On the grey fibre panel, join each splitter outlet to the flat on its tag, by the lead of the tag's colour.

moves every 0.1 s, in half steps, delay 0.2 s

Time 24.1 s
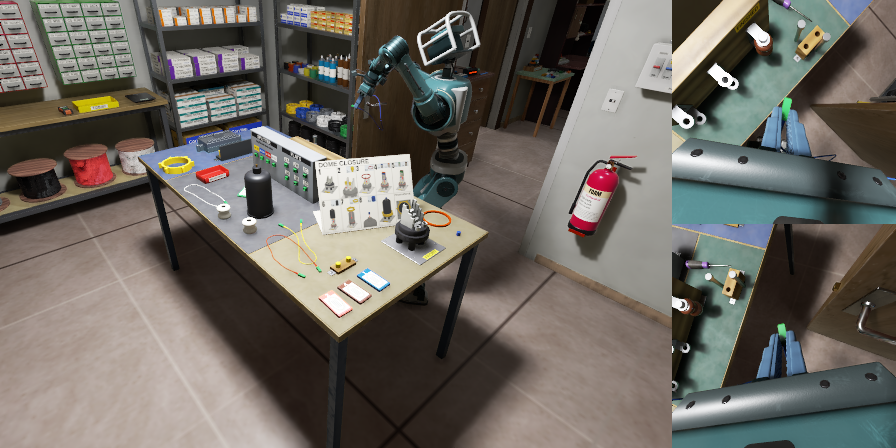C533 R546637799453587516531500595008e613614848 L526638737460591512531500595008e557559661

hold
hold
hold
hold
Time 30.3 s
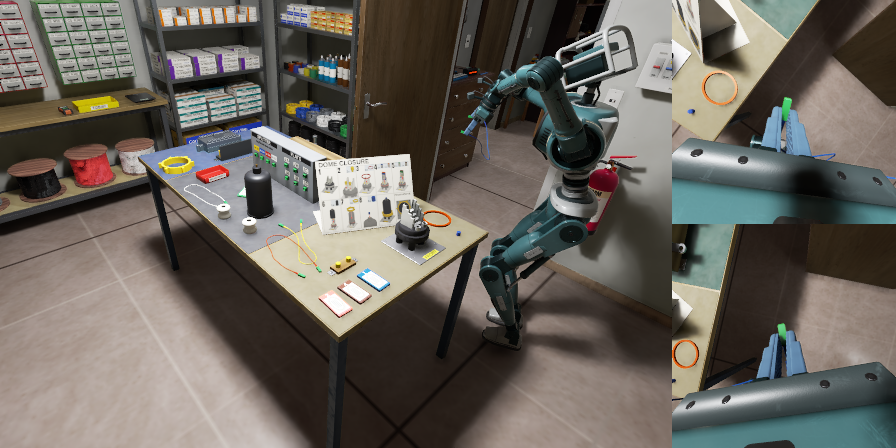C533 R664637709455587519539500592008e735614752 L640638648461591516538500592008e665559570

B482534577
B481536581
B480538584
B480538585
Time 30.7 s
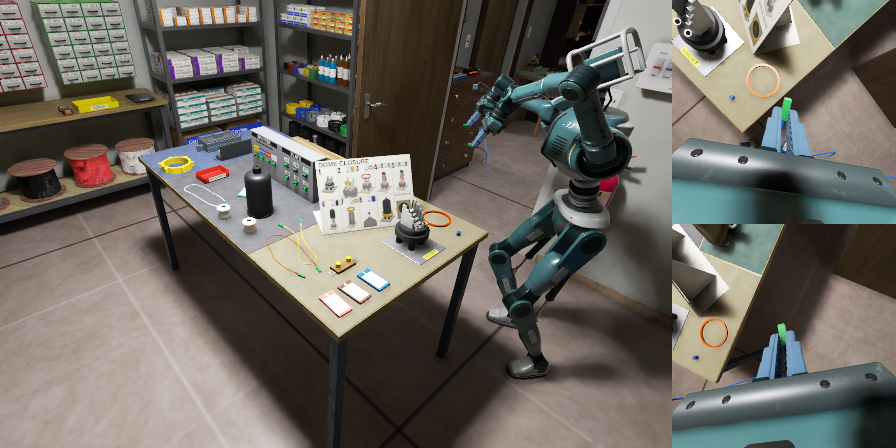C533 R650637675452587510519500598008e710614732 L638638611459591507519500598008e678559539

B480538585
B480538585
R502500501499500502500 B480538584
B481536581
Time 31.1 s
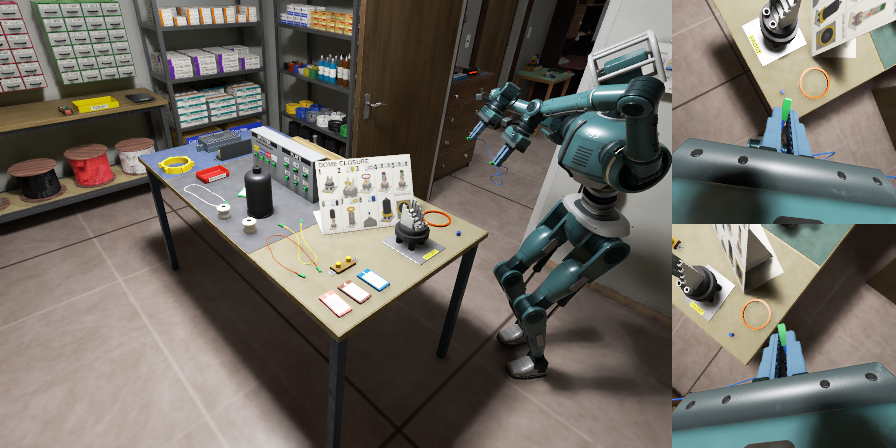C533 R642637632451587498495500600008e687614702 L646638567458591497494500600008e702559507

B482534577
B483532573
R499500502 B484530567
B486527560
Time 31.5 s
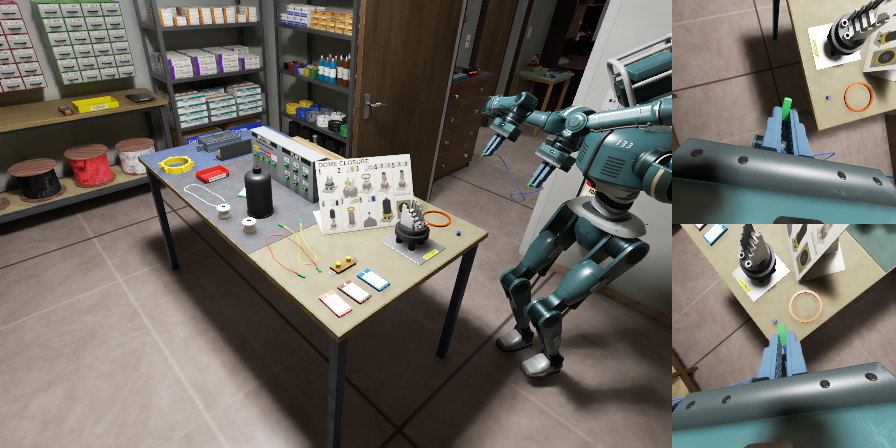C533 R644637590452587486471500596008e671614669 L664638528460591488471500596008e732559483

B488524553
B490521545
B492517536
B495512527
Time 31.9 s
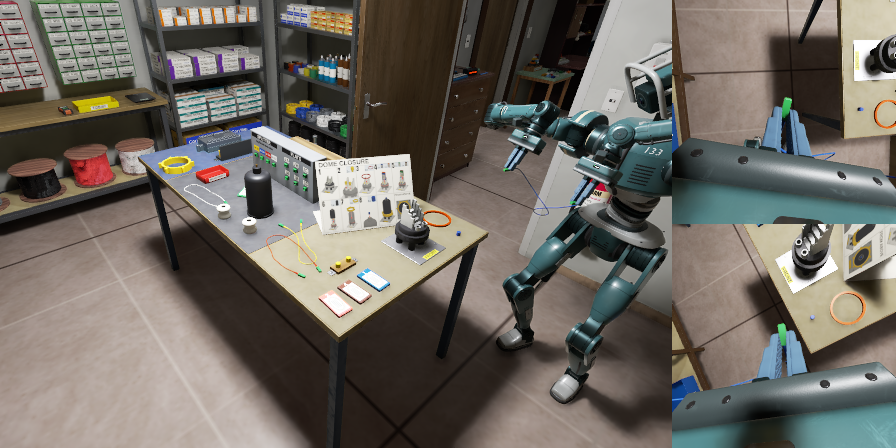C533 R653637559456587478455500589008e665614642 L683638501463591481454500589008e758559470

B497508518
B498504509
B501501502
B505501499
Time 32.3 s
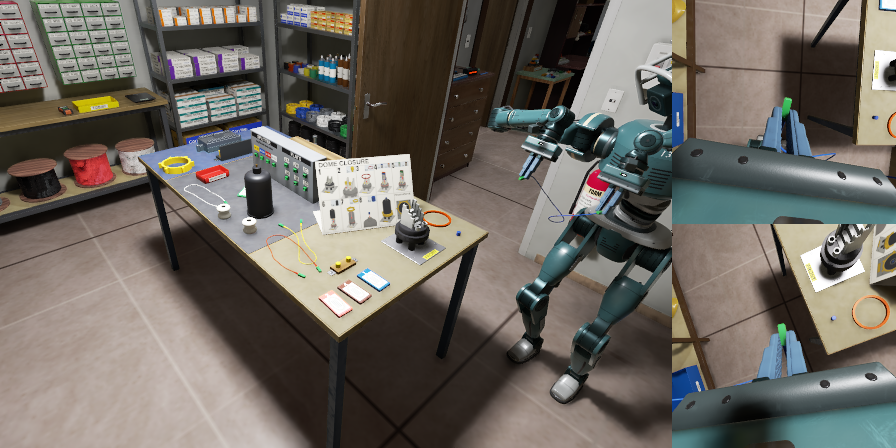C533 R658637545458587474447500585008e664614629 L694638490465591478447500585008e771559465

B510502499
B514504500
B519505500
B523506500
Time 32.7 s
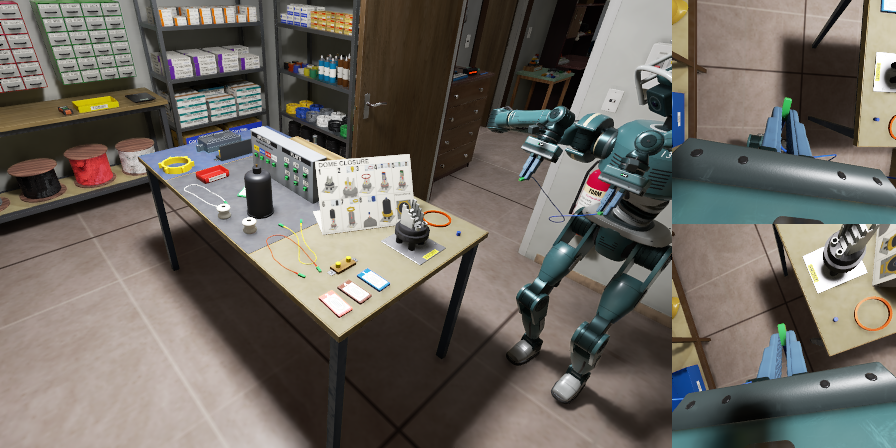C533 R657637544458587473447500585008e663614627 L693637489465591477447501585008e771559464

B527507499
B531509499
B536510499
B540510499
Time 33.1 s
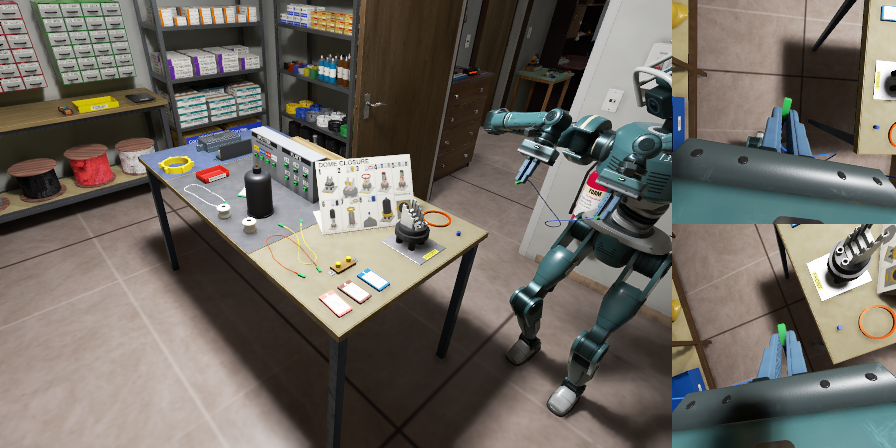C533 R651637537458587474447500585008e656614620 L686637482465591477447500585008e764559457

B543511499
B547512499
B550513499
B554514498
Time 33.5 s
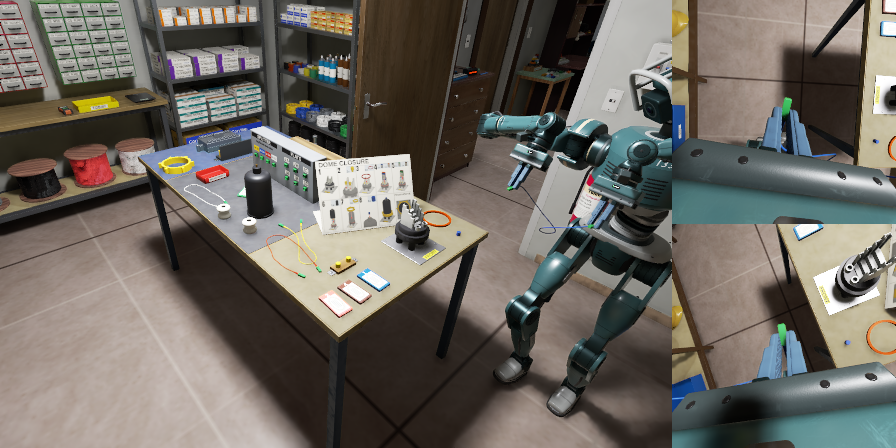C533 R639637525458587474447500585008e645614609 L674638470465591477447500585008e752559445

B557515498
B560515498
B562516499
B565517498
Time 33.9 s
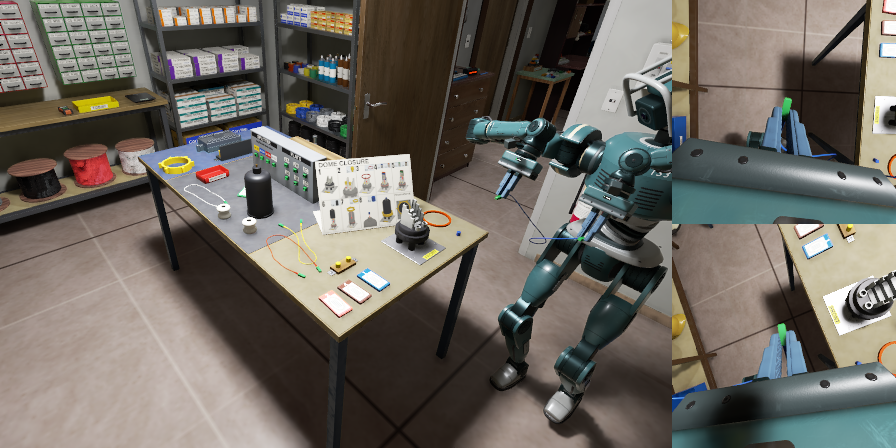C533 R623637509457587474448500585008e630614593 L658637454465591478447500585008e736559428

B567517498
B569518498
B571518498
B573519498
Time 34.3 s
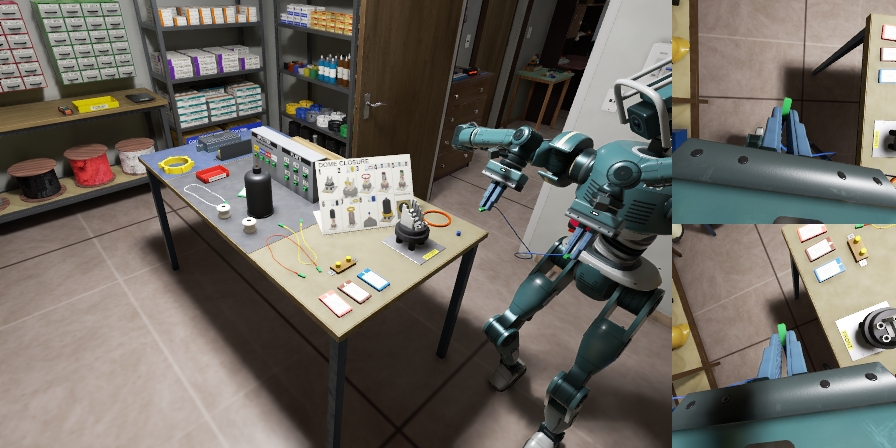C533 R604637490457587474448500586008e611614573 L639637435464591478448500585008e716559409

B574519498
B575520498
B576520498
B576520498
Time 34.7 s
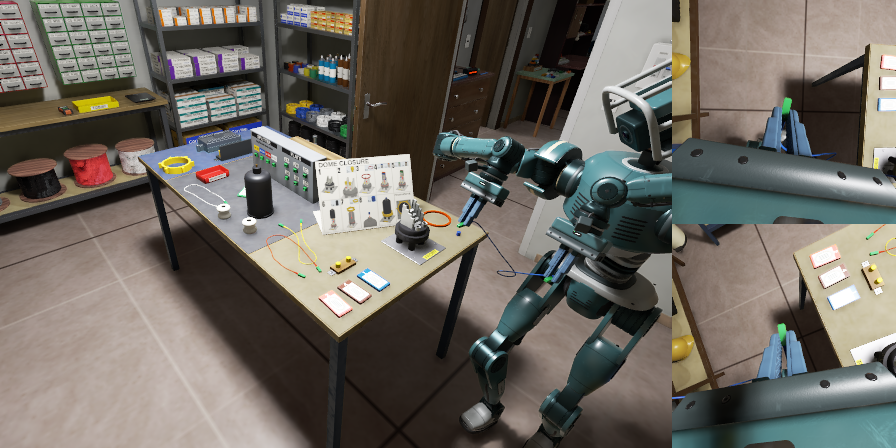C533 R582637469457587474449500586008e590614552 L617638413464591478448500586008e694559386

B577519498
B577519498
B577520498
B576520498
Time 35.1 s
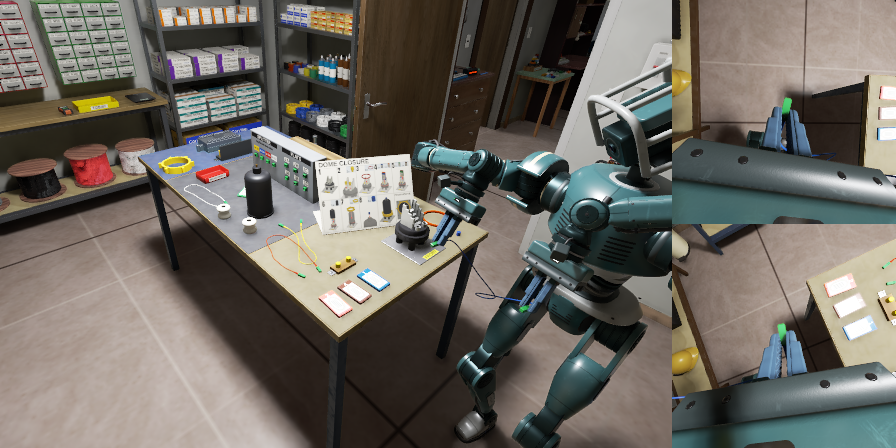C533 R559637446457587475449500586008e567614529 L593638390464591478449500586008e671559363

B575519498
B574519498
B573519498
B571519498
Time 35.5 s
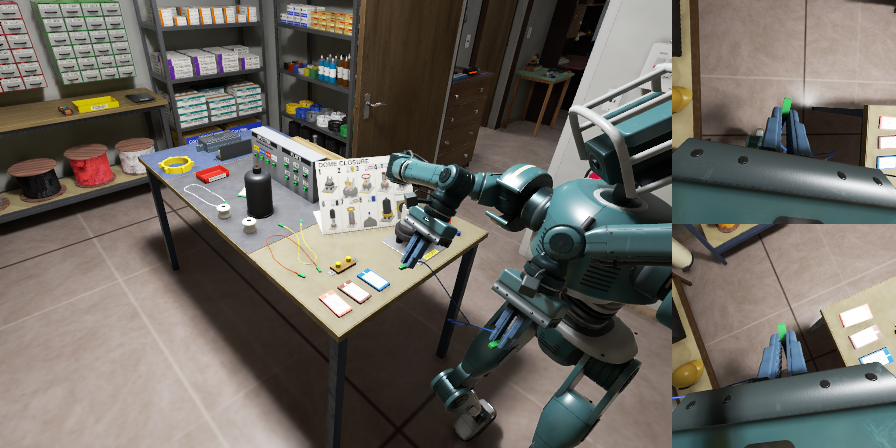C533 R536637423457587475450500586008e544614507 L570638367464591479449500586008e647559340

B569518498
B567517498
B566517498
B563516499
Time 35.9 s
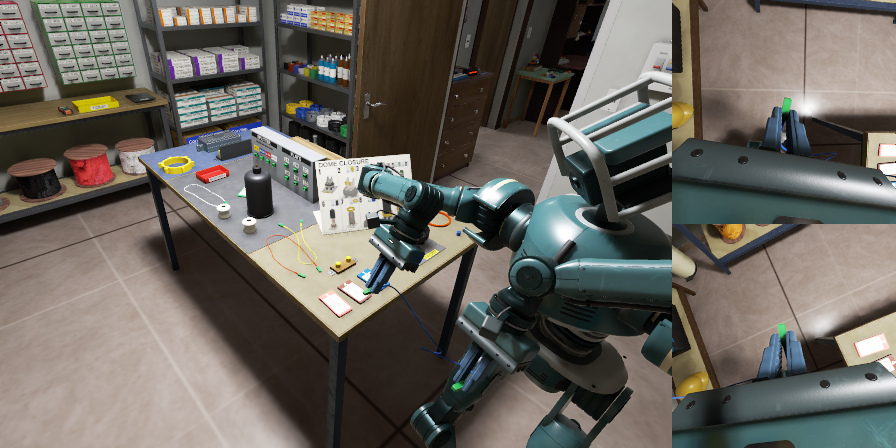C533 R514637402457587475450500587008e523614486 L547638346464591479450500586008e625559319

B560515499
B557515498
B554514498
B551513499
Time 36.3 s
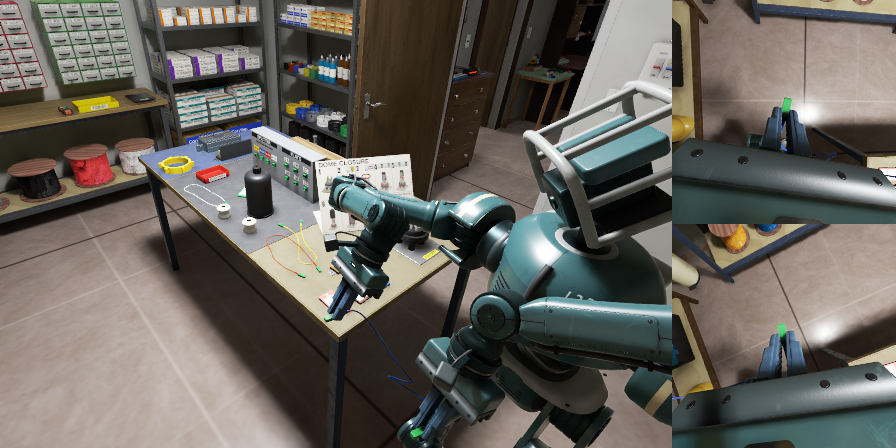C533 R494637384457587475451500587008e503614467 L528638327464591479450500587008e605559300

B547512499
B543511499
B540510499
B536509499
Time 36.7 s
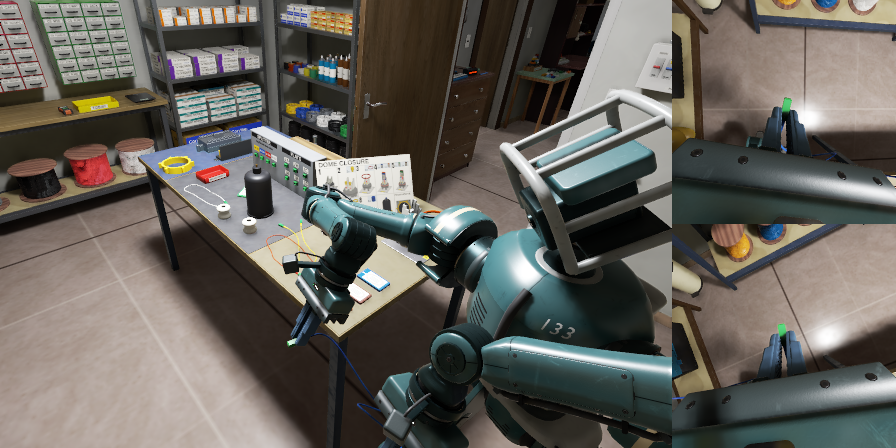C533 R478637369457587476451500587008e488614452 L511638312464591479450500587008e588559284

B532509499
B527508499
B523506499
B519505499
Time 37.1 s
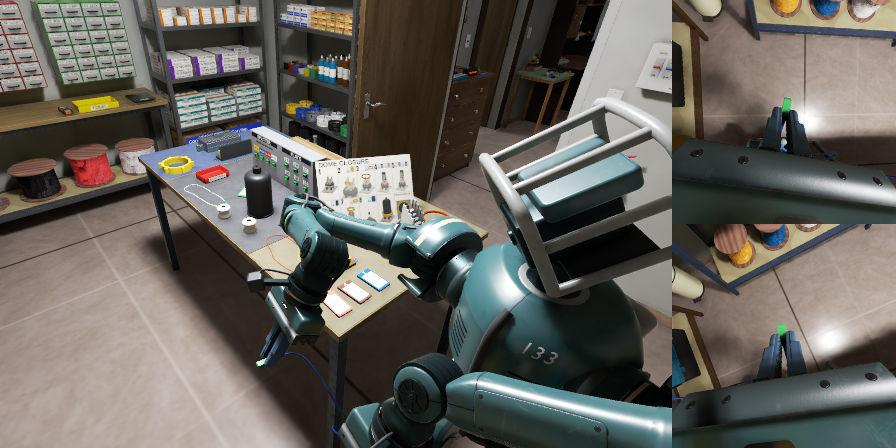C533 R467637359457587476451500587008e477614442 L500638302464591479451500587008e576559273

B515504500
B510503500
B506501500
hold
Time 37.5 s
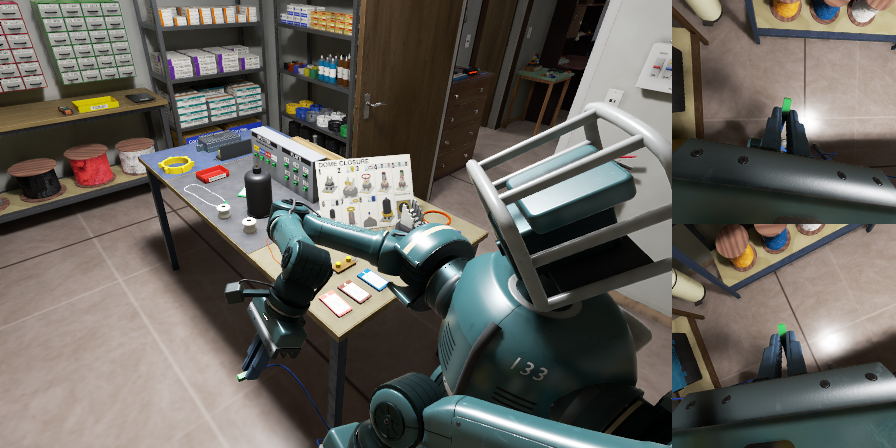C533 R461637353457587476451500587008e471614436 L493638296464591479451500587008e570559267

B504499497
B508499493
B514498488
B519498484
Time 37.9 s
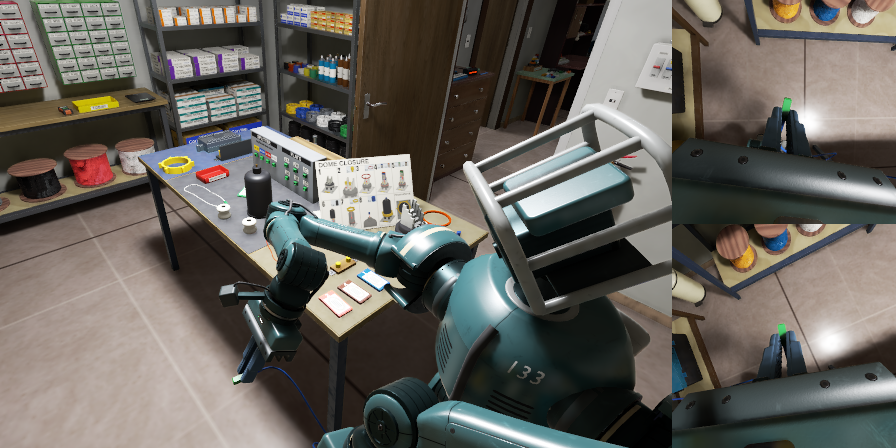C533 R459637352456587476452500588008e469614435 L492637295464591479451500587008e568559266

B523497480
B528496477
B532495473
B537495469
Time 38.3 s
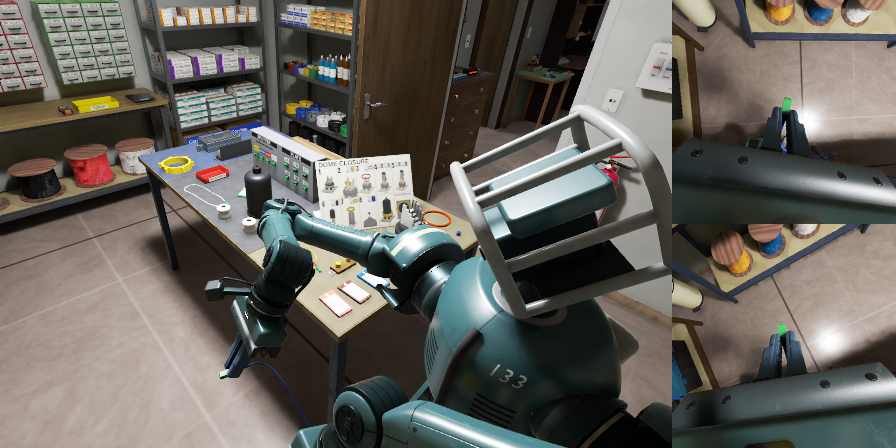C533 R452637355455587478455500590008e466614437 L482637296463591481455500589008e558559264

B541494465
B545493462
B549492459
B553492455
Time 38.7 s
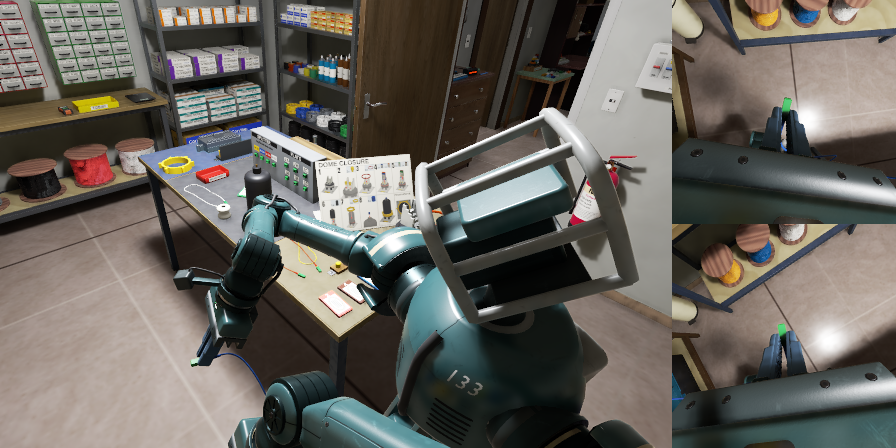C533 R438637361454587482463500593008e459614442 L463637300461591484463500593008e535559261

B556491452
B559490449
B562490447
B565489445
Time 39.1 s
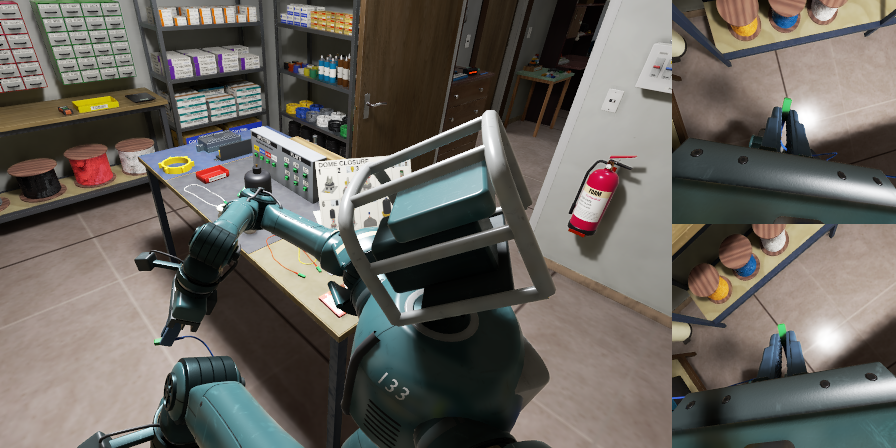C533 R418637372452587488476500597008e449614449 L435638308460591489475500597008e502559261

B568489443
B570488441
B572487438
B574487437
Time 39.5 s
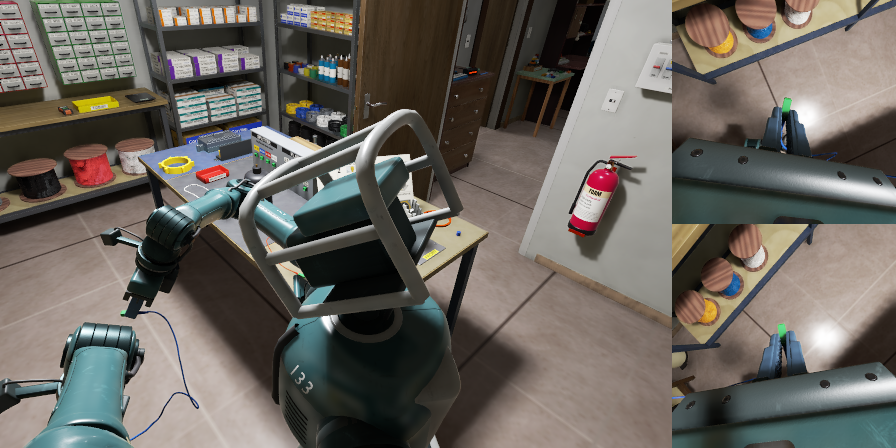C533 R396637389450587496491500600008e439614461 L403638324458591496491500600008e461559266

B575487436
B576486435
B577486434
B577486434
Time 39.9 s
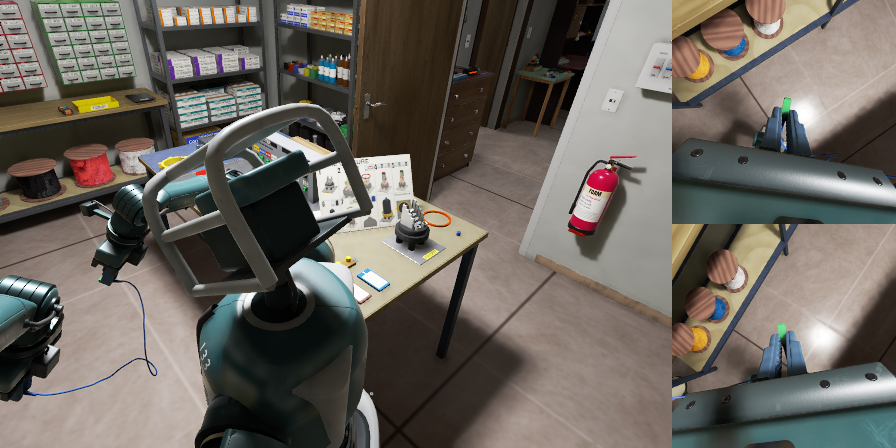C533 R374637412450587505509500600008e429614475 L369638347458591503509500600008e416559280

B577486434
B578486434
B578486434
B577487435
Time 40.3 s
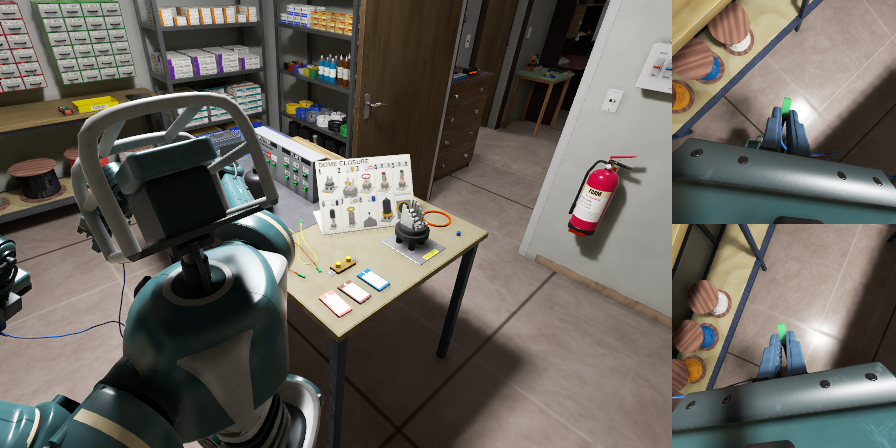C533 R357637441452587514528500596008e423614493 L339638378460591511528500596008e373559304

B575487436
B574487437
B572487438
B571487440
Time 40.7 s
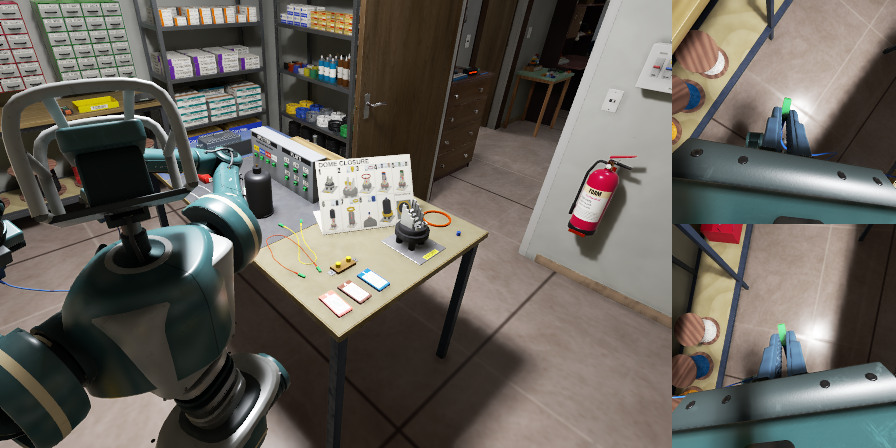C533 R344637473456587523546500589008e419614510 L315638414463591518545500589008e334559334

B569488441
B566489443
B563490446
B560490449
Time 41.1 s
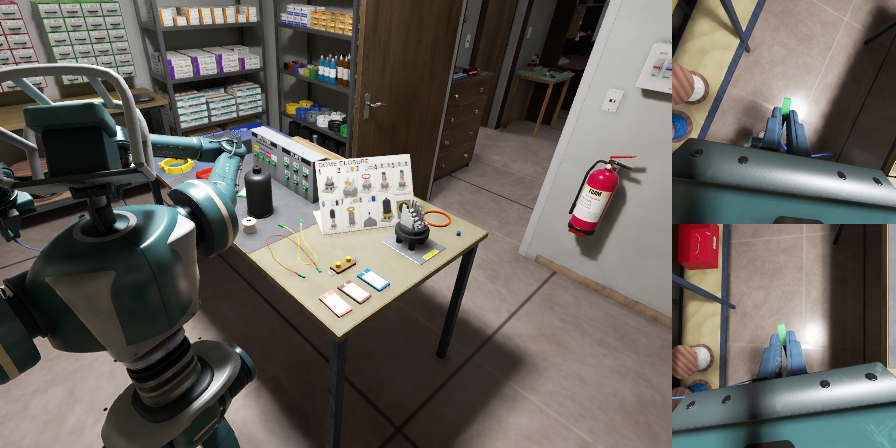C533 R339637503460587530561500580008e419614528 L300638451466591525560500580008e304559369

B557490451
B554491454
B551492457
B547493461
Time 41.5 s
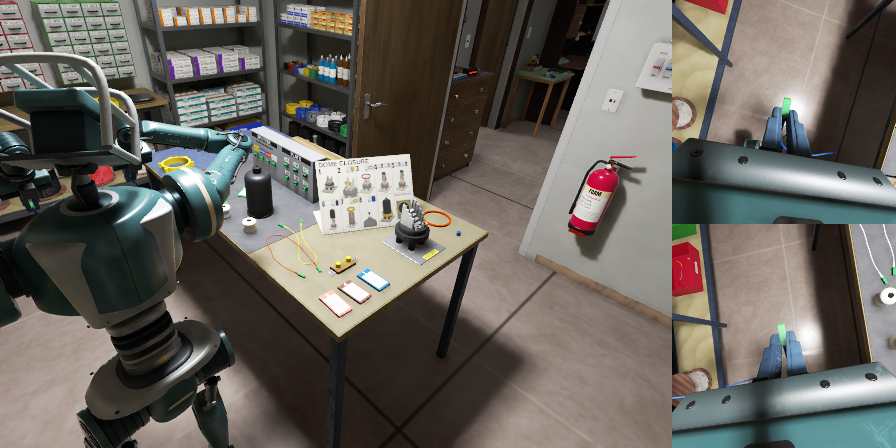C533 R338637530465587536572500569008e421614542 L292638484471591530571500570008e284559402

B542494464
B538495468
B534495471
B530496475
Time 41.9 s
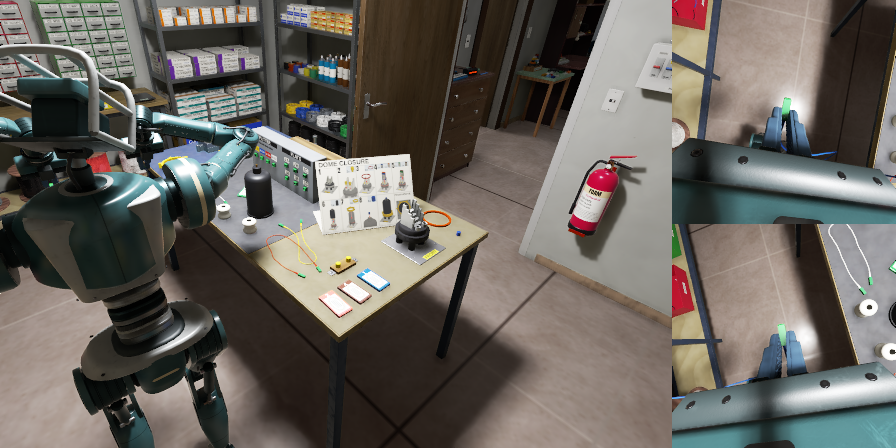C533 R341637551470587539580500561008e424614553 L289638510474591533579500561008e272559430

B525496479
B520497483
B515498487
B510499491
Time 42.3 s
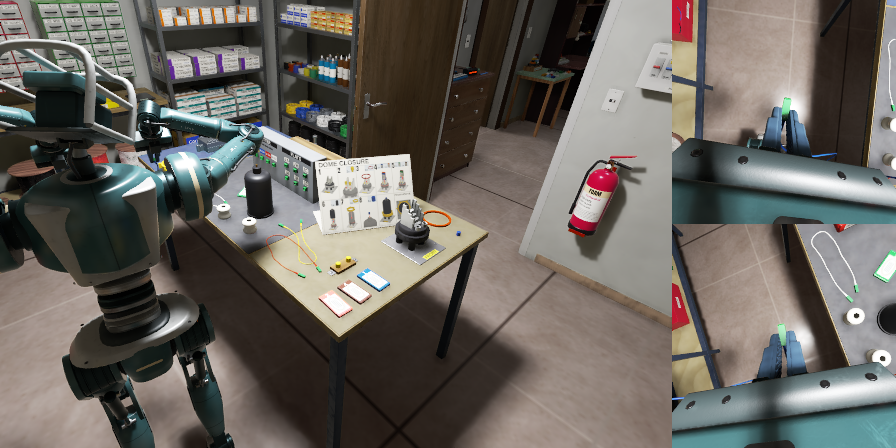C533 R344637564473587542584500554008e427614560 L289638528477591535584500555008e266559449

B506500495
B503500496
B505502492
B510505484
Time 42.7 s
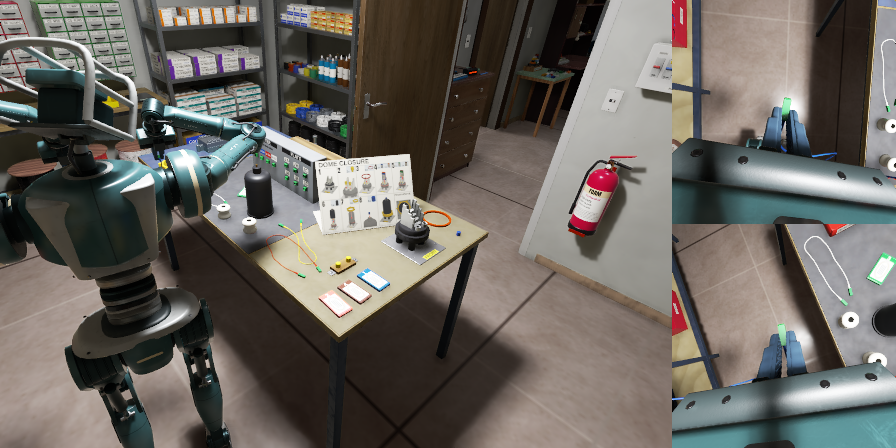C533 R345637569474587542585500552008e428614562 L290638534478591535585500553008e264559456

B517508475
B523510466
B529512458
B534513450
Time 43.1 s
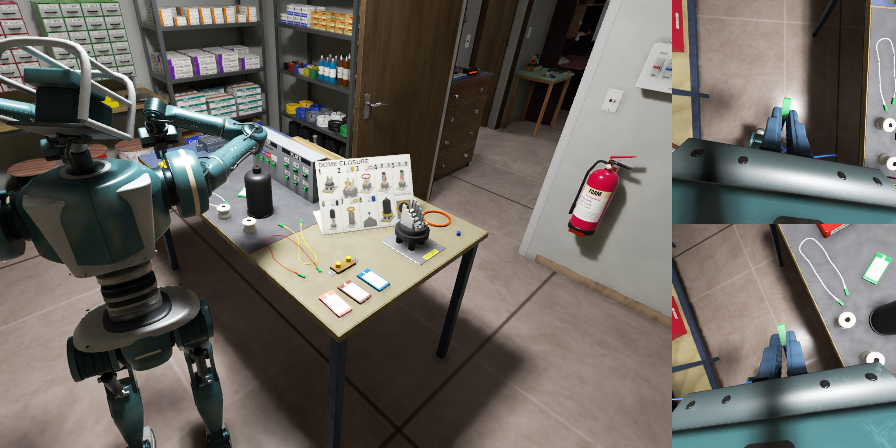C533 R347637571476587544587500548008e429614562 L290637539479591536587500549008e261559462

B538515443
B542517437
B546518431
B550519426
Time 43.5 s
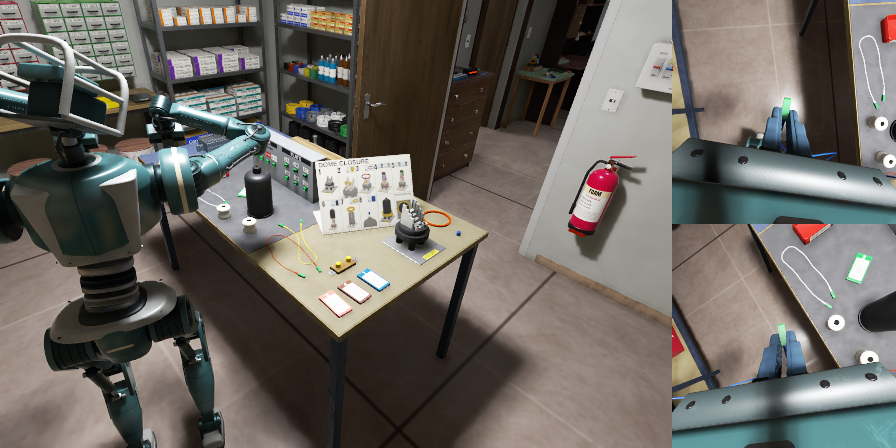C533 R352637581482587547593500536008e433614560 L292637557484591539593500536008e252559485

B553520422
B556521418
B557521416
B558521414
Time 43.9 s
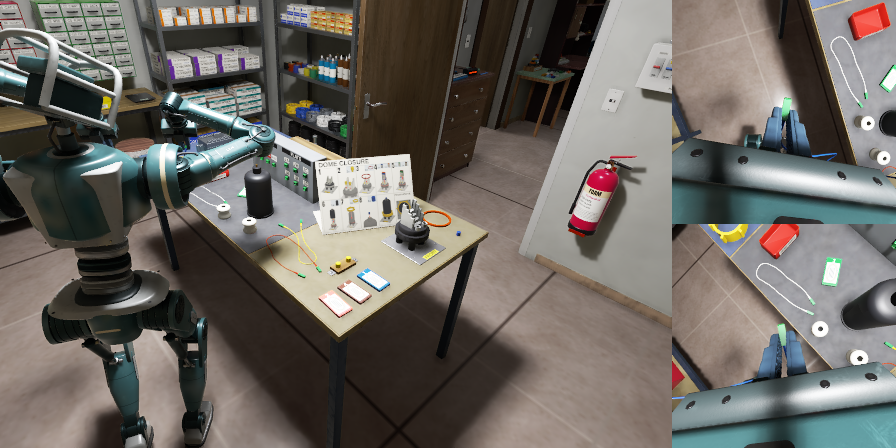C533 R363637594492587549599500516008e438614556 L299638582493591541599500516008e246559520

B559521413
B559522413
B558522415
B556521417
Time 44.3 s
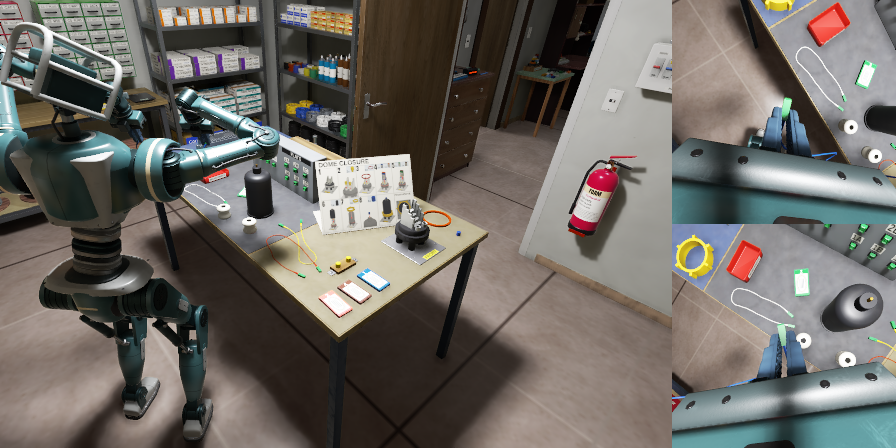C533 R380637605505587550600500491008e443614550 L314638610503591542600500491008e248559563

B554520420
B551519424
B548518428
B544517434
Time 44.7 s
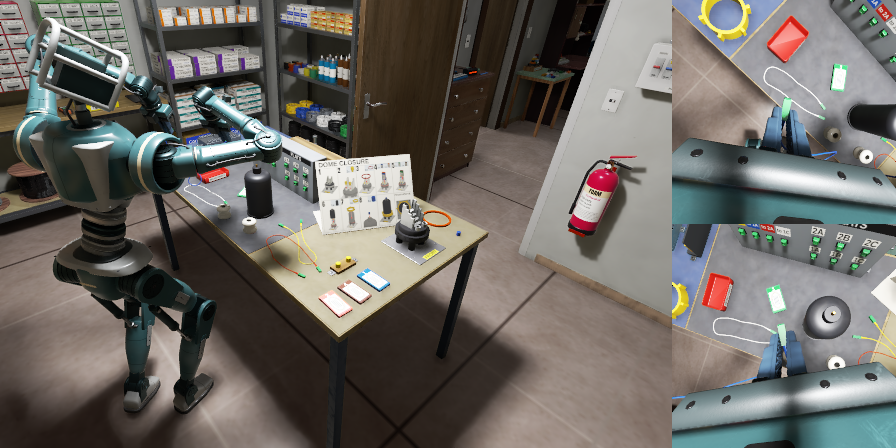C533 R398637612516587547594500467008e446614544 L335638633513591540595500468008e259559603

B540516440
B536515447
B531513454
B525510462
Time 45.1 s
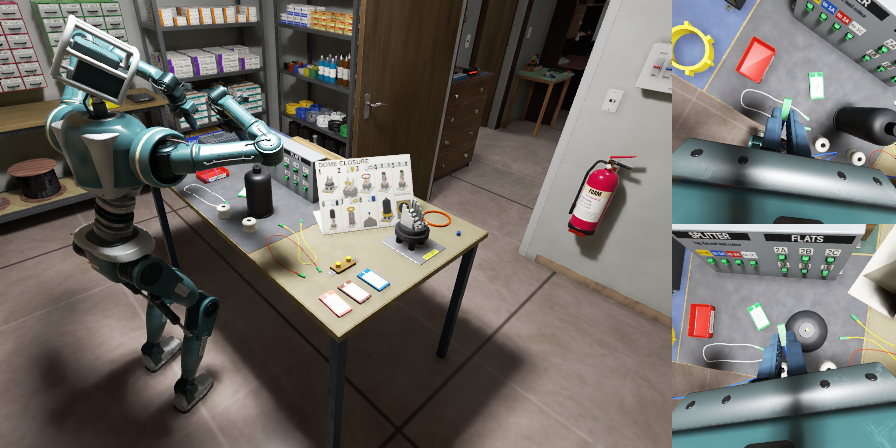C533 R413637615525587543586500450008e447614538 L356638647520591536587500450008e276559633

B519508470
B514506479
B508504488
hold
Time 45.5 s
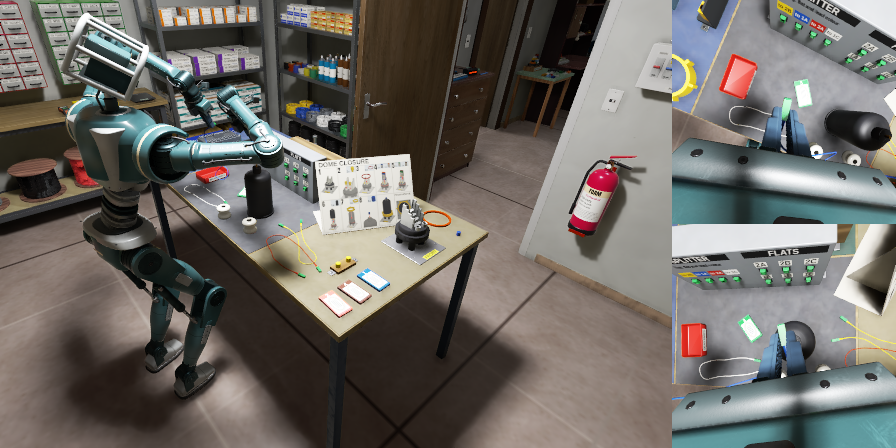C533 R423637615530587540580500440008e447614535 L370638653525591534580500440008e288559648

hold
hold
hold
hold
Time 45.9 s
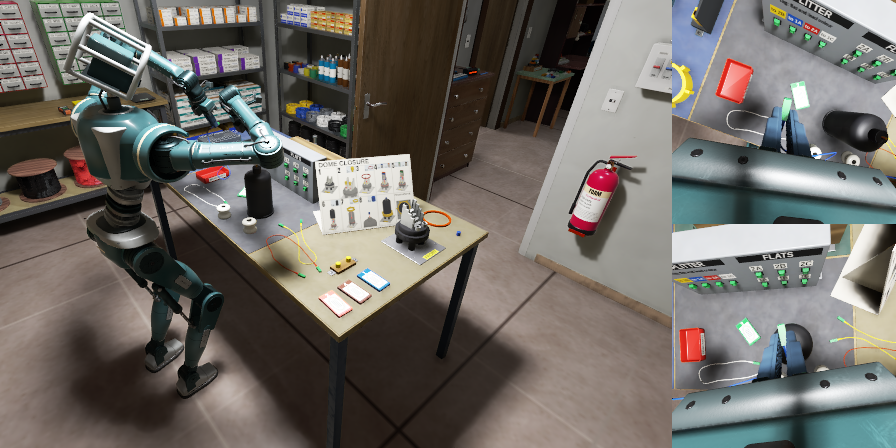C533 R424637614531587539579500438008e447614534 L372638654525591533579500439008e290559651

hold
hold
hold
hold
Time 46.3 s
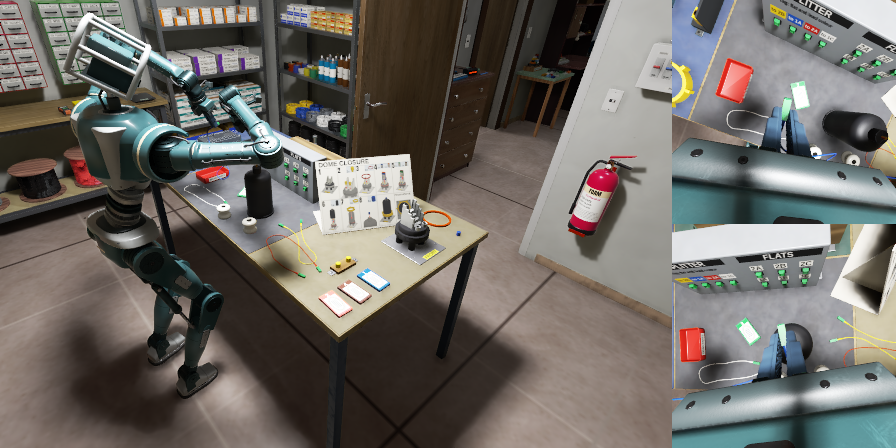C533 R424637615531587539579500438008e447614534 L372638654525591533579500439008e290559651

B504502498
B515506493
B530511486
B538514483
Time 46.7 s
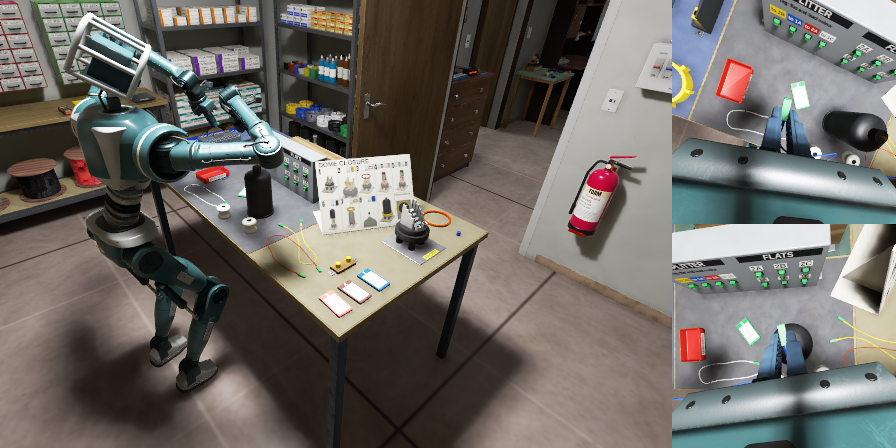C533 R424637615531587539578500438008e447614535 L372637654525591533579500439008e291559652

B536513484
B523509490
hold
hold
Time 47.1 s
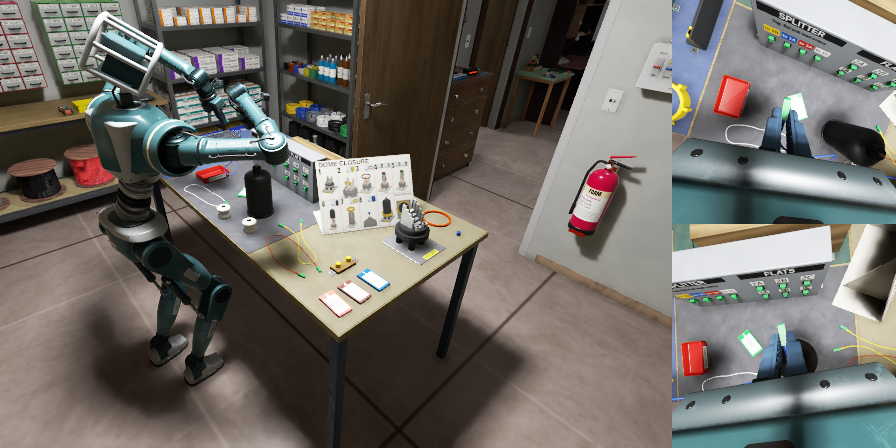C533 R432637624532587538576500435008e451614543 L381638666527591532576500435008e299559666

hold
hold
hold
hold
